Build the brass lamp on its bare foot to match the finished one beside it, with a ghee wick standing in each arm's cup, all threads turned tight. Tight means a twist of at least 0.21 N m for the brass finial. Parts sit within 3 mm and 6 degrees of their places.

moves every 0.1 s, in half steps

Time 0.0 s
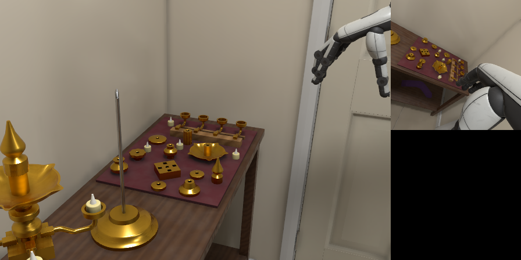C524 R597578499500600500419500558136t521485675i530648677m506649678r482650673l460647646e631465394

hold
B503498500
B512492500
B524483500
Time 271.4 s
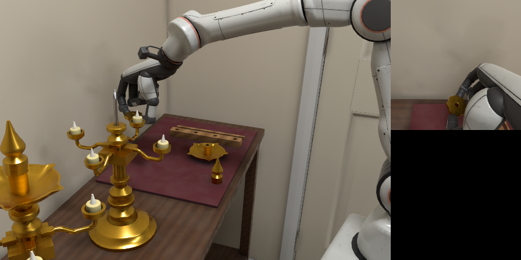C524 R463608509485598487431499572025t524534655i524596656m509564589r486560580l469560572e589526451

R503428418497472499500
R504428416497472499500
R503430418497472499500
R502428417498472501500
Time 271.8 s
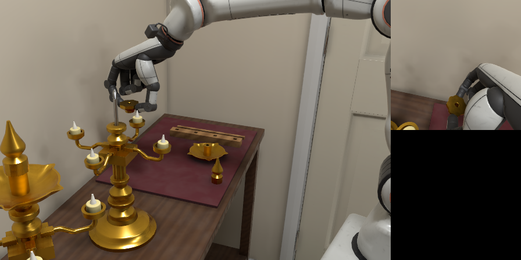C524 R463593491489598484417499556025t524534655i524596656m509564589r486560580l469560572e595524446

R503428418498474501500
R505430417497474499500
R503428418497472499500
R503430418497472499500
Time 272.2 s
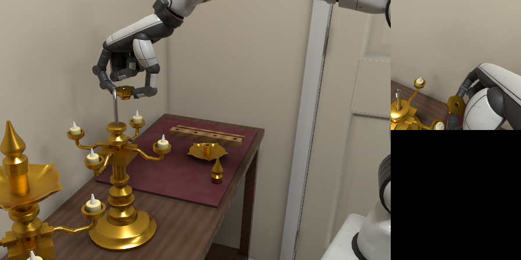C524 R464578473492598482408499538025t524534655i524596656m509564589r486560580l469560572e599523443

R504430420497472499500
R505432422497474499500
R504444436497480499500
R503462455497486499500
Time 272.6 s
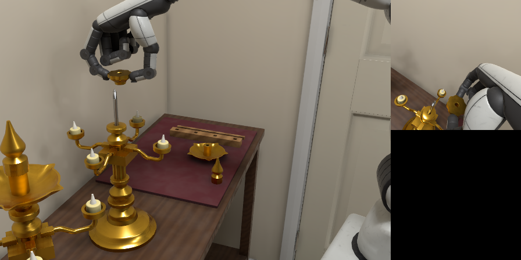C524 R465564457495598481402499520025t524534655i524596656m509564589r486560580l469560572e599523442

R502482478497492499500
R502494495
hold
hold
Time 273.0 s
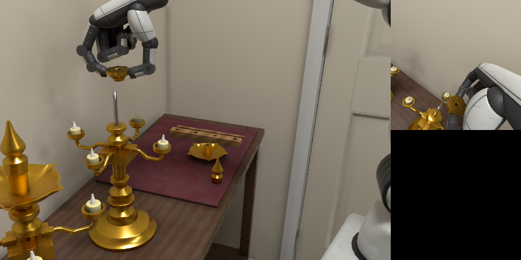C524 R465562454496598480401500517025t524534655i524596656m509564589r486560580l469560572e598523442

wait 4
R503498501
hold
hold
hold
R500498479499500503500
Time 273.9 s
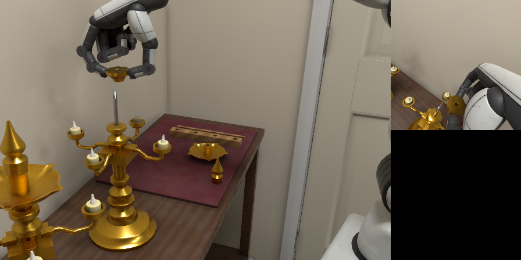C524 R465563454497598480401500517025t524534655i524596656m509564589r486560580l469560572e598523442

R498502458501500506500
R499506460
R501510477500500504500
R500516491
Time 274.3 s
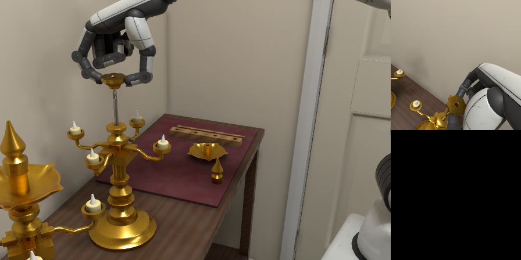C524 R464565446493598481402497517025t524534655i524596656m509564589r486560580l469560572e601523440

R501520497
R503532501
R503552501
R501562502
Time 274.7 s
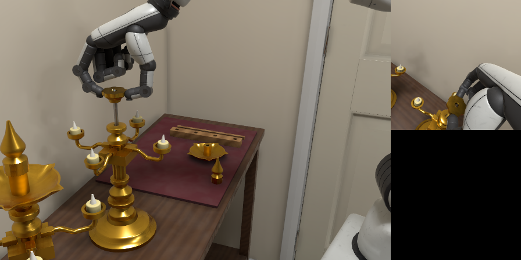C524 R464572446493598480401496517025t524534655i524595656m509564589r486560580l469560572e602523440

R501562502
R502548504
R504528503
R503510501
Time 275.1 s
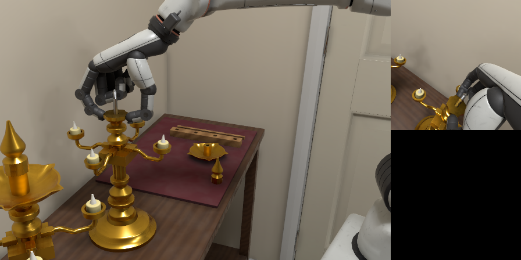C524 R464583446493598480401496517025t524533655i524595656m509564589r486560580l469560572e603523440

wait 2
Rt501506499i501495498r500501500
Rt500502500i500498500
R501498502t500499500i500501500r500499500
R502494504t500499500i500501500r500499500
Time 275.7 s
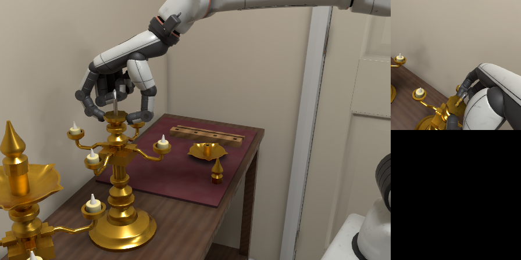C524 R464583446493598480402496517026t524533655i524596657m509564589r486560580l469560572e603523440

R504480516t500498500i500502500
R507460526t500498500i500502500
R509438529502500499500t498496504i499504500
R514434529504500498500t499499502i499504502m500498507r500498503l500500503
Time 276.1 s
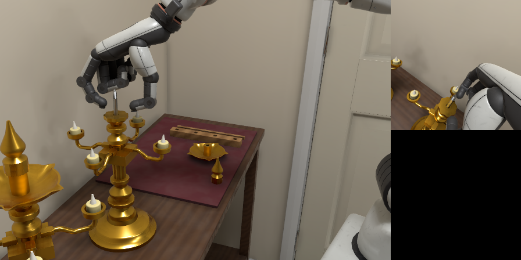C524 R464576450493598480402496517031t524530656i524599656m509564589r486559580l469560572e603523440

R530468547504502498500t499501501m500499508r500498509l501497507
R547514570505502497500i499502501m500499508r500499507l502495506
R556538581m500500508r500499505l501497507
R556542581504500498500m500499507r500500503l500500504
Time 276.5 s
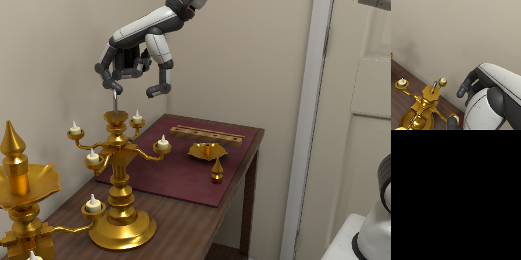C524 R473576464494598484402497518031t523530657i523602658m509563599r486557588l470555580e607522440

R553544581505500497500m500499506r500500503l500501504
R553544581505502497500m500499504r500500503l500500503
R555546580505502497500r500500503
R555544580508502498500r500500503l501499501
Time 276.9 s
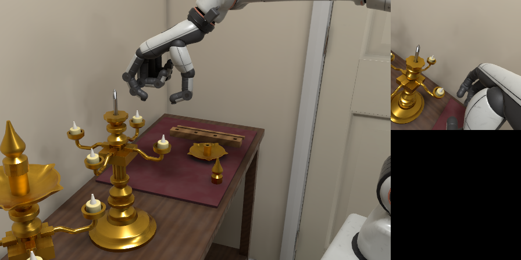C524 R484586481495599486402497518030t523531657i523602658m509561605r486557592l469556584e611522440

R556544581
R556544581505500497500
R554546582505500497500
R552546579507502496500
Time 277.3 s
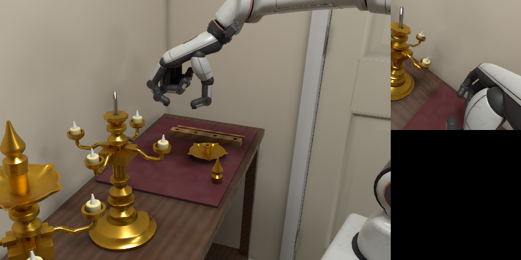C524 R496595499496599490402498519030t523531657i523602658m509561606r486557593l470555584e611522440

R554546578507502496500
R555544580505502497500
R552544579505502497500
R551546577505502497500
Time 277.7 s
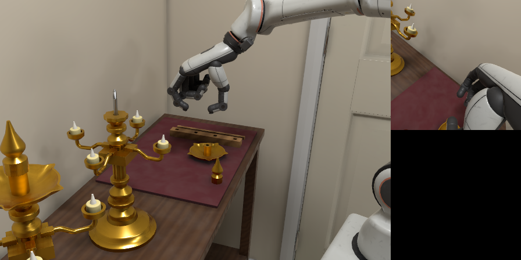C524 R507606516497600494402498520030t523531657i523602658m509561606r486557593l470555584e609522444

R548554572507502496500
R544568565507502496500
R533582548507500496500
R523586533508500498500
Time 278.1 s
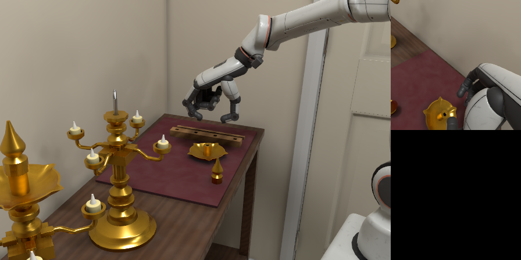C524 R516620530499600497402500520030t523531657i523602658m509561606r486557593l470555584e605523451

R514576517
R507554505504502498500
R502524499
R501508497
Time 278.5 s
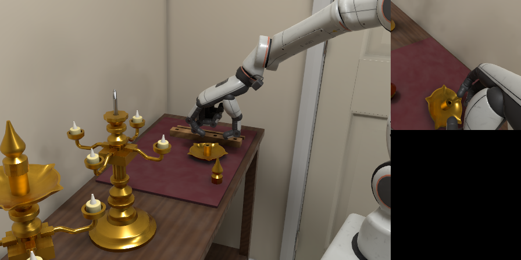C524 R518633533500600499402500521030t523531657i523602658m509561606r486557593l470555584e603524455

hold
hold
hold
hold
R499498498
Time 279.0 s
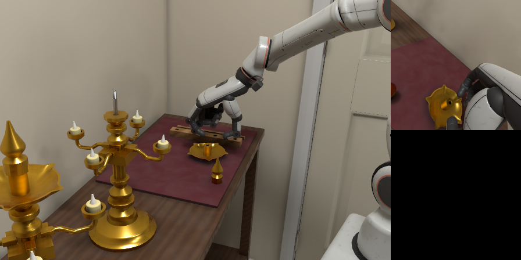C524 R518633533500600500402500521030t523531657i523602658m509561606r486557593l470555584e603524454

hold
R499498498
hold
hold
R488518500t501503498i501497498
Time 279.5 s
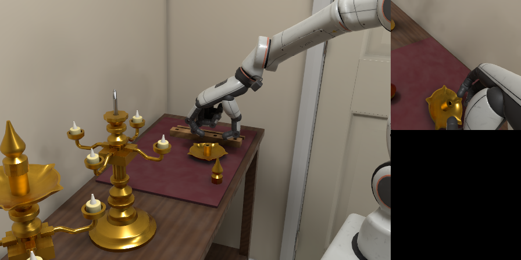C524 R517633533500600500402500521030t523531657i523602658m509561606r486557593l470555584e603524454

R478538501t501505498i501495498
R482546501
R491538500501500502500i500496500
R497522499
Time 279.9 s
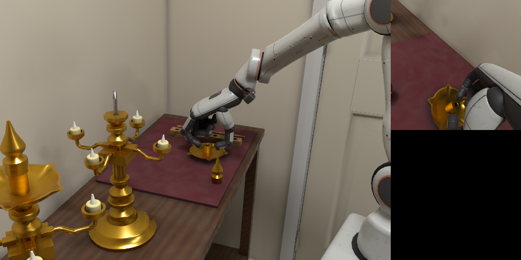C524 R514642533500600500402500521022t523535655i524597656m509561606r486557593l470555584e599526459

Rt500503500
R502498499t500503499i500498499m500500499
Rt500502500i500499500m500501500
Rt500501499i500498499m500500499
Rt501503499i501495499m500500496r500501497l500501497
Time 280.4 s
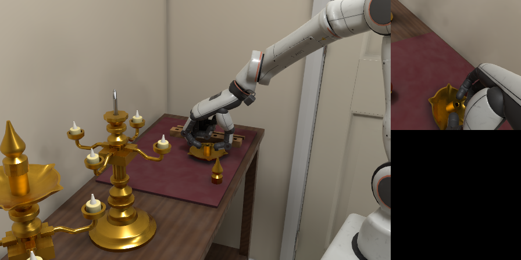C524 R514642533500600500402500521019t523538654i524595656m509562605r486557593l470555584e599526459

Rt501504500i501496500m500500501r500500501l500500501
Ri500496501r500500501l500500501
Rt500503501i500497501
Ri500496501
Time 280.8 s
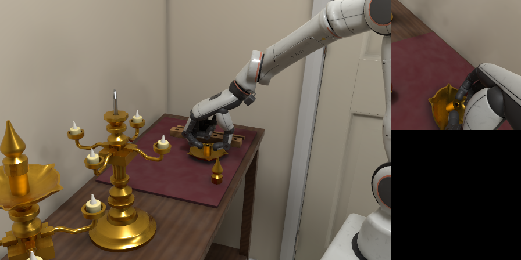C524 R514642533500600500402500521013t524542654i525590657m509562606r486557594l470555585e599526459

Rt500503500i501495500
Rt500503500i500495500
Rt500504500i500500499
Rt500500499i500498499
Rt501504498i501494497m500500496r500500497l500500497
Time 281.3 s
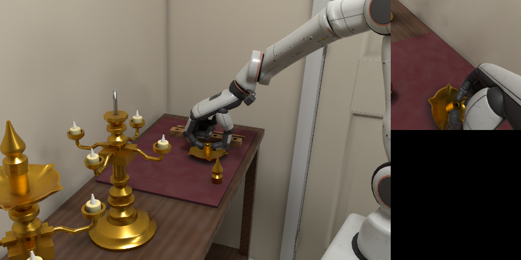C524 R514642533500600500402500521008t524545655i525587657m509562606r486557594l470555585e599526459

Rt501507497i502490496r500500496l501500496
Rt501509496i502490495m500499495r500500496l501501496
Rt501511496i502490496m500500495r500500496l501501496
Rr500500496l501501496
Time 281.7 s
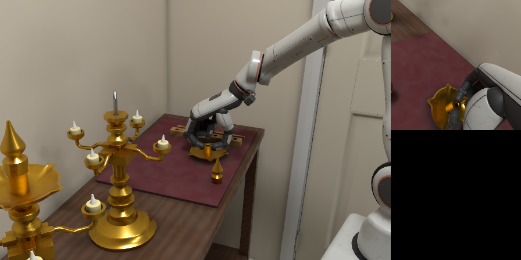C524 R514642533500600500402500521006t524545654i526585656m509561600r486557589l470556580e599526459

Rm500500496r499500496
Rm500500496r499501496l500501497
R502486499m500500496r500501496l500501497
R502464499m500500496r500501496l500501497
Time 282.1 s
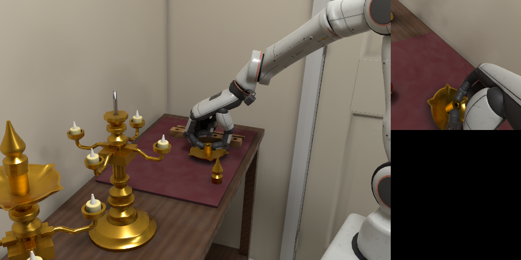C524 R514641533500600500402500521006t524546654i526585657m509562595r486558584l470558576e599526459

R500436500m500500496r500501496l500501497
R499412498
R494402489m500501497r499502498l500501498
R486404474
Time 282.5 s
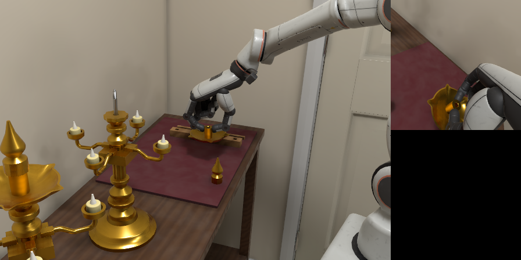C524 R513625532499600501402499521006t524546654i526585657m509562591r486559580l469559573e603524453

R473414455m500502498r499502499
R460422440
R454434432
R451436427
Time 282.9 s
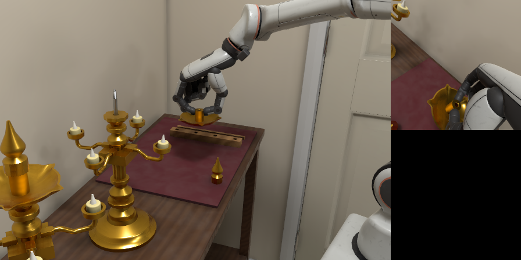C524 R505608520500600501402500521007t524546654i526585657m509564589r485560580l469559572e607522445

R454438427
R455436429
R454436427
R454436427498498501500
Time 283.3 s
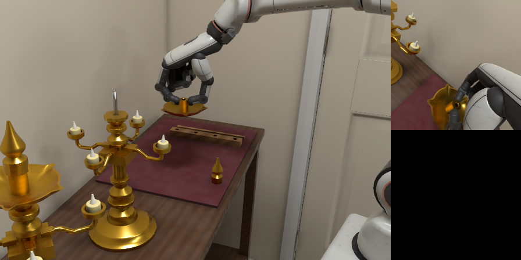C524 R495595505500600501402500522007t524546654i526585657m509564589r485560580l469559572e610522441

R454438427
R455438429
R455438429
R453438430
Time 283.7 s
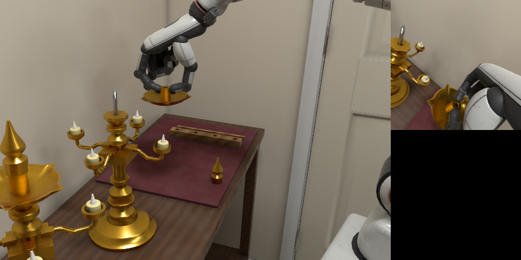C524 R485582489500600501402500521007t524546654i526585657m509564589r485560580l469559572e609522440

R452438428
R455438429
R454436427
R456438431
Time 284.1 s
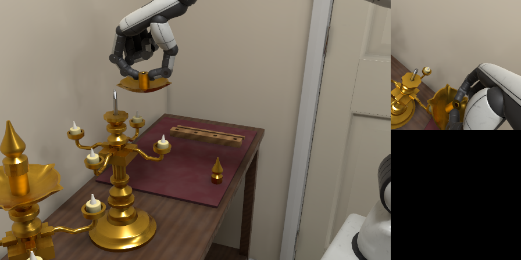C524 R474568473500600501402500521007t524546654i526585657m509564589r485560580l469559572e604522441

R462446439
R472460454
R483474473
R494488489
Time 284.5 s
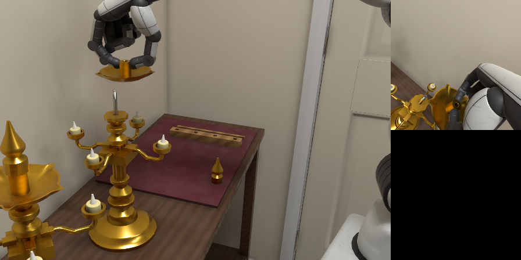C524 R467560463500600501402500521007t524546654i526585657m509564589r485560580l469559572e597523441

hold
hold
R504496503
hold
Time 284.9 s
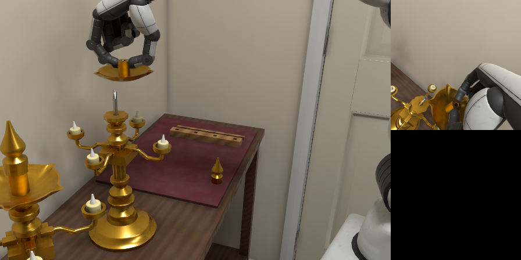C524 R467560463500600500402500521007t524546654i526585657m509564589r485560580l469559572e597523441

hold
hold
hold
R505496502
hold
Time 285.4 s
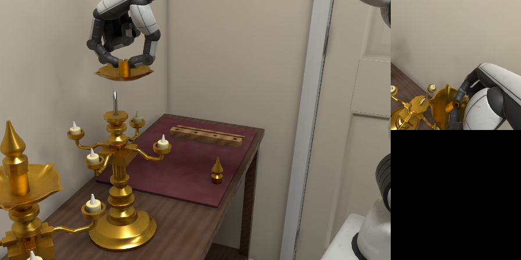C524 R467560463500600500402499521007t524546654i526585657m509564589r485560580l469559572e598523441

hold
hold
R498496476501500502500
R494496451500500504500
R491496434499500507500
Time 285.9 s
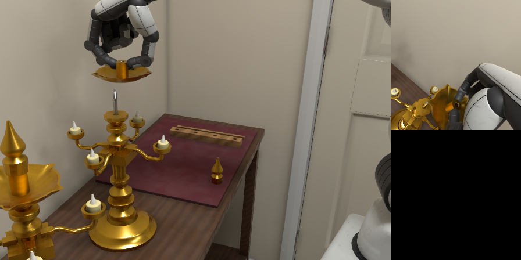C524 R466559458498600500402498521007t524546654i526585657m509564589r485560580l469559572e599523440

R491496434500500509500
R494500451499498507500
R499510473
R501516490499500503500
